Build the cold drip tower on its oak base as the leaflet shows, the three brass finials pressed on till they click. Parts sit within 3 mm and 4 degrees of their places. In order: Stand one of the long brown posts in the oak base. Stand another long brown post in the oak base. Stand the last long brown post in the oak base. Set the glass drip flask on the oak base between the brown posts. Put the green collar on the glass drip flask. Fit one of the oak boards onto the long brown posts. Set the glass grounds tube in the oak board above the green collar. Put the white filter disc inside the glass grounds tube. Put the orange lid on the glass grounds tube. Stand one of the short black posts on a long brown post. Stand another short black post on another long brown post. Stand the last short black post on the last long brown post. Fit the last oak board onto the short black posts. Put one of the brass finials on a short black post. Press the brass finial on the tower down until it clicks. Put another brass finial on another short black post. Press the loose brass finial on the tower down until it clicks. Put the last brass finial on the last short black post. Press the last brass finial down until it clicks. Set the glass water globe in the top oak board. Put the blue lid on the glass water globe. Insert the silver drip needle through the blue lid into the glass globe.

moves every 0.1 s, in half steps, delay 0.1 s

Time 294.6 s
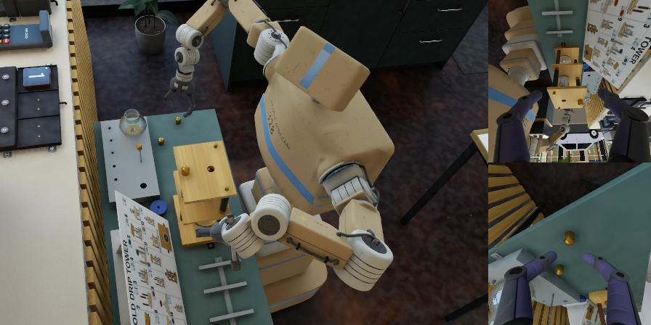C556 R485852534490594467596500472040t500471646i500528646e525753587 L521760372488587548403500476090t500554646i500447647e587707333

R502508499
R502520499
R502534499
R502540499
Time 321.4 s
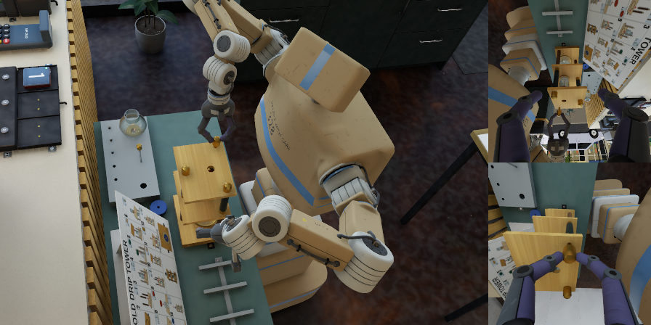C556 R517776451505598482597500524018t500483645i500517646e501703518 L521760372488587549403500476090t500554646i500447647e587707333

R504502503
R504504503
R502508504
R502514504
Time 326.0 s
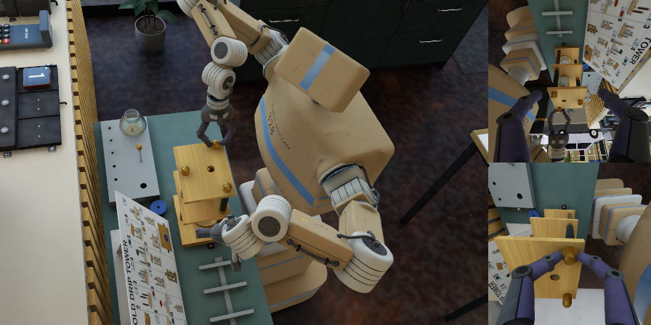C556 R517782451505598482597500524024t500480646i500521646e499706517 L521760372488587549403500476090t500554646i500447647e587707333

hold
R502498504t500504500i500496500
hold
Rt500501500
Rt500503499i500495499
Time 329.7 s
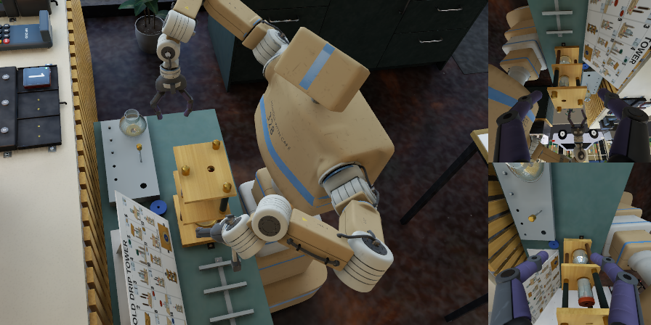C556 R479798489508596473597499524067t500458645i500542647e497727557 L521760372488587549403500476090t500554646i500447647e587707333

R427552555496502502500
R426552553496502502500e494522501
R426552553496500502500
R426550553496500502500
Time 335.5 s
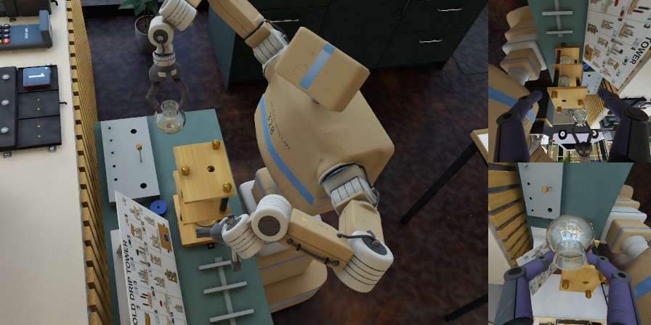C556 R485768471512594468593500536045t500470646i500531646e502705542 L521760372488587549403500476090t500554646i500447647e587707333

R560426445499492498500e528452453
R561434438500492500500e528454445
R562444431500490500500e524464436
R562458422499490498500e518474428
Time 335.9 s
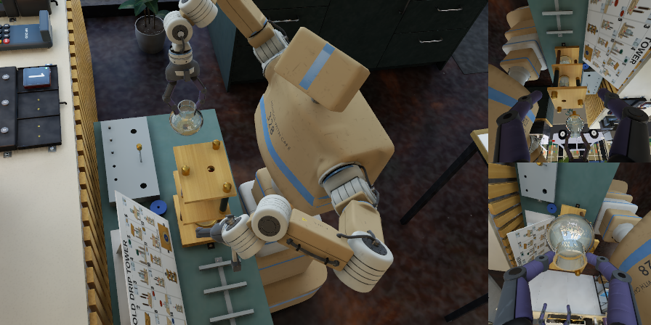C556 R498753457514594470591500542045t500470646i500531646e508696530 L521760372488587549403500476090t500554646i500447647e587707333

R558470415499492498500e515482423
R555480414497494499500e516488420
R552490420497494499500
R538510443
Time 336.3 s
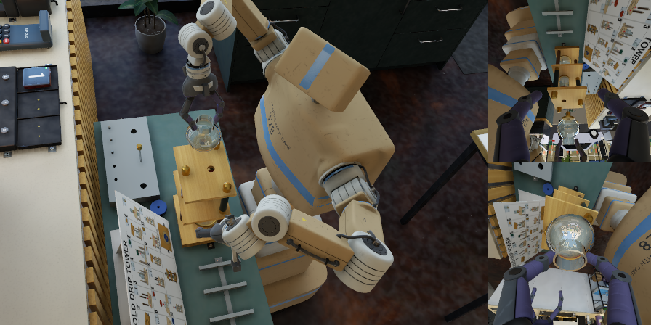C556 R510748438516594471588500547045t500470646i500531646e512692513 L521760372488587549403500476090t500554646i500447647e587707333

R524528463
R512528485
R505522497
R502510504
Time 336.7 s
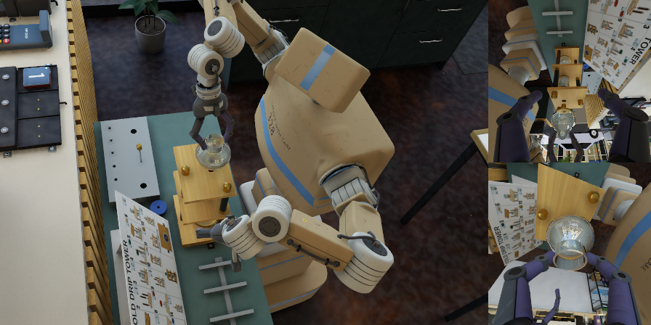C556 R514754430516594470588500548045t500470646i500531646e510695509 L521760372488587549403500476090t500554646i500447647e587707333

hold
hold
hold
hold
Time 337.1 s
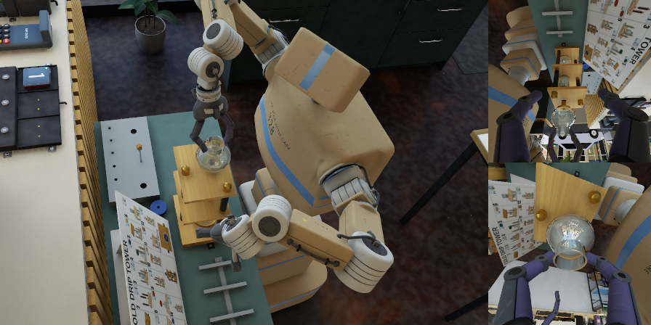C556 R515755430516594470588500548045t500470646i500531646e509696509 L521760372488587549403500476090t500554646i500447647e587707333

hold
hold
R501496506
R499498507
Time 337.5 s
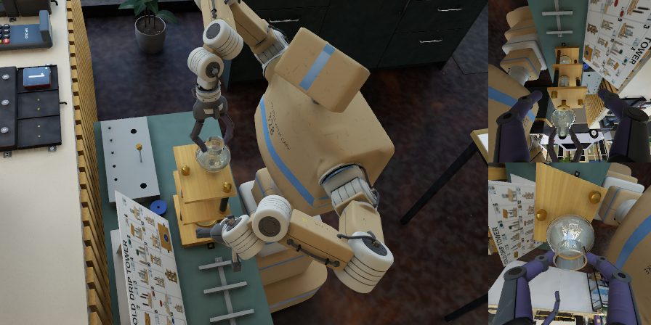C556 R514755431516594470588500548045t500470646i500531646e509696509 L521760372488587549403500476090t500554646i500447647e587707333

hold
hold
hold
hold
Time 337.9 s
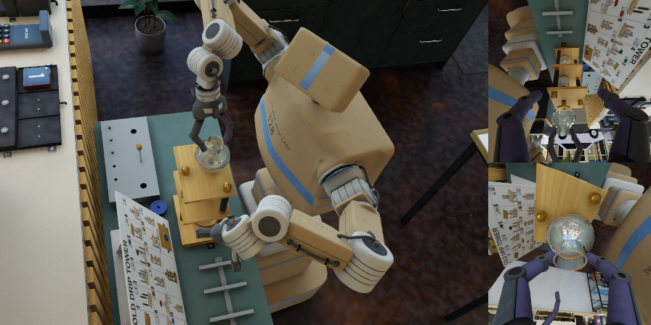C556 R514755431516594470588500548045t500470646i500531646e509696509 L521760372488587549403500476090t500554646i500447647e587707333

hold
R503498505
R504500504
R504502503
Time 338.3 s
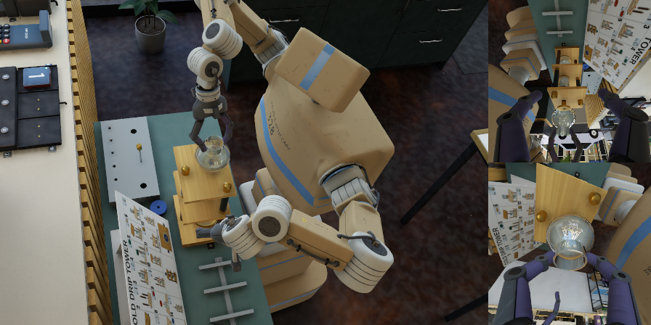C556 R514755431516594470588500548045t500470646i500531646e509696509 L521760372488587549403500476090t500554646i500447647e587707333

R502504504
R502504504
R502506504
R502512504
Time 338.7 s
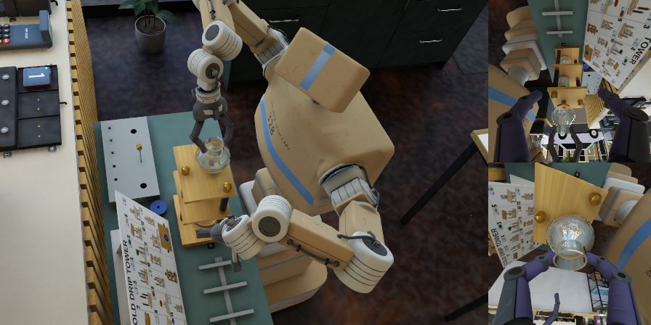C556 R514757431516594470588500548045t500470646i500531646e508697509 L521760372488587549403500476090t500554646i500447647e587707333

R502520504
R500524504
R500522504
R502512504
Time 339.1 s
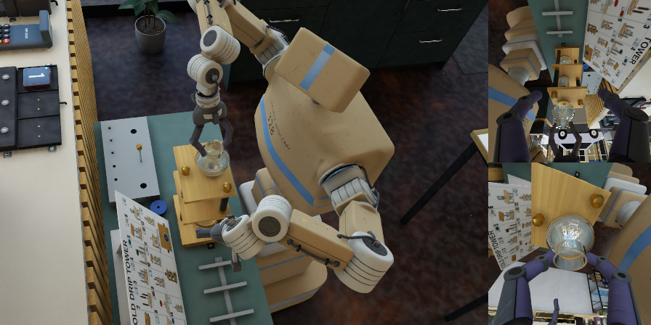C556 R514762431516594470588500548045t500470646i500531646e505700509 L521760372488587549403500476090t500554646i500447647e587707333

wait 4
R504500503t500513497i500481495
Rt500499500i500499500
Rt500498500i500502500
R502500504t500496500i500504500
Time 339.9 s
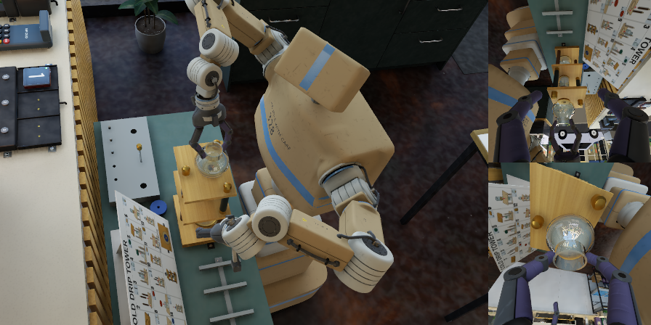C556 R514763431516594470588500548049t500467646i500533646e505700509 L521760372488587549403500476090t500554646i500447647e587707333

Rt500490500i500510500
Rt500486500i500513500
Rt500490500i500509500
Rt500496500i500504500
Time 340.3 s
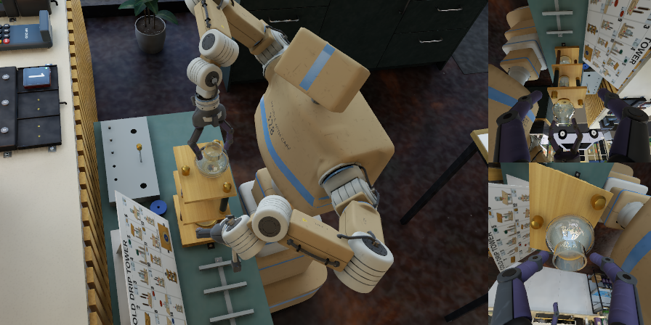C556 R514764431516594470588500548073t500455646i500544647e505700509 L521760372488587549403500476090t500554646i500447647e587707333

hold
Rt500501500
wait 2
R502490504
R502476504
R497464508
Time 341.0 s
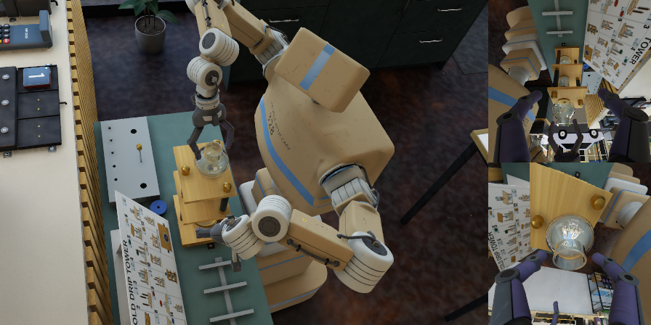C556 R514761431516594470588500548073t500455646i500544647e506699510 L521760372488587549403500476090t500554646i500447647e587707333

R489460514
R471470530500496500500
R448494553500492500500
R433514567500490500500
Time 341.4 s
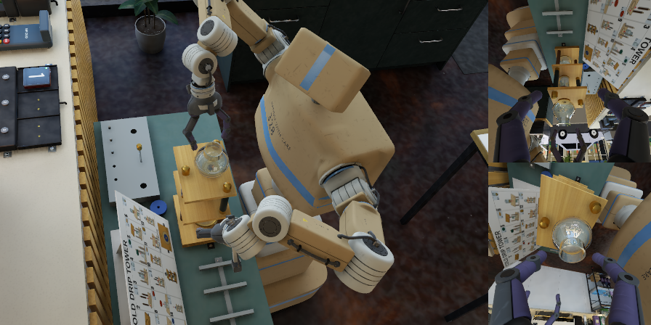C556 R508756437517594470586500550073t500455646i500544647e507697515 L521760372488586549403500476090t500554646i500447647e587707333

R426528571500488500500
R431544559501486502500
R439566544501486502500e477524516
R451586527501486502500
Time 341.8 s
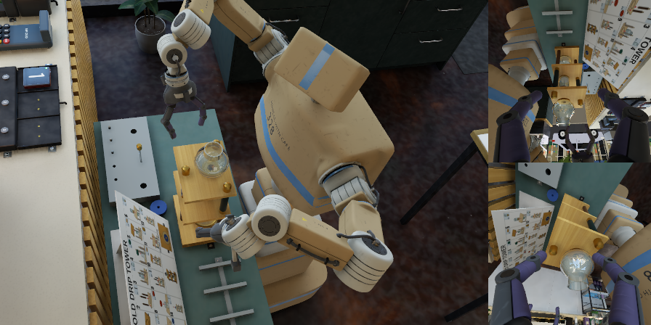C556 R492767450521594472581500559073t500455646i500544647e502702523 L521760372488587549403500476090t500554646i500447647e587707333

R464596509501488502500
R471604501501488502500
R474604497499488503500
R475606495499490503500
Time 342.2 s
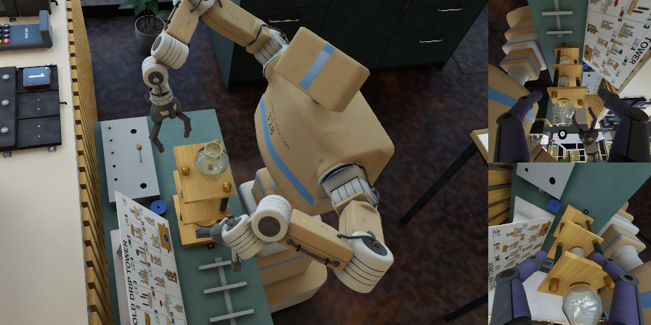C556 R485790451523594475574499567073t500455646i500544647e494713520 L521760372488587549403500476090t500554646i500447647e587707333

R475604495498494501500
R476604496
R476606496
R475606495
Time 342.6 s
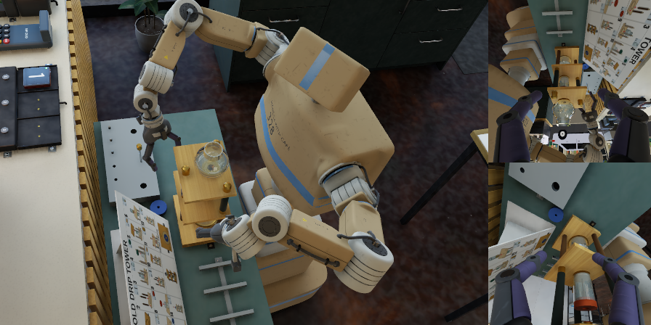C556 R479813450524594476572499569073t500455646i500544647e488727514 L521760372488587549403500476090t500554646i500447647e587707333

R474608493
R478604487
R487602478
R494598465
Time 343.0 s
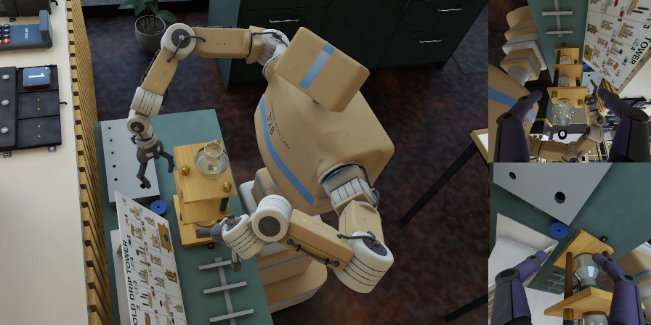C556 R474837446525594476572499569073t500455646i500544647e486743505 L521760372488587548403500476090t500554646i500447647e587707333

R501584453
R507566456
R507546470
R504524487
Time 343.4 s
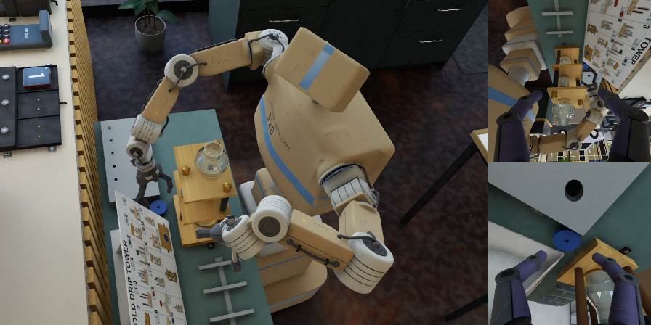C556 R474853438524594476572499569073t500455646i500544647e490757493 L521760371488587549403500476090t500554646i500447647e587707333

hold
R503498501
hold
hold
hold
